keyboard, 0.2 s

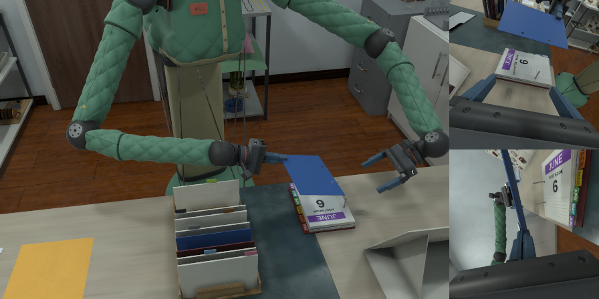R 164 840 1012, 97 21 9, -20 97 -10, 1. L 454 885 964, -84 54 -10, -12 0 99, 110. Base. Camera 1012, -2 62 79, 100 3 0

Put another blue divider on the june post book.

R> d21 f29 w7 i2 e3 l2 x1
